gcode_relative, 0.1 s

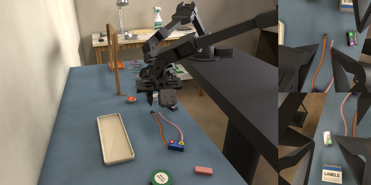R 394 35 64, -31 56 -77, 84 54 5, 46. L 461 115 60, 7 -31 -95, -100 -8 -4, 28. Camera 564 725 418, -7 -89 -45, -99 10 -4

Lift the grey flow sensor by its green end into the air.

T1 G91 G1 X1.1 Y2.2 Z-4.1 A0.3 B1.2 C-0.9 S46.0
T2 G91 G1 X2.6 Y-4.2 Z-4.4 A-0.7 B0.6 C2.1 S28.0
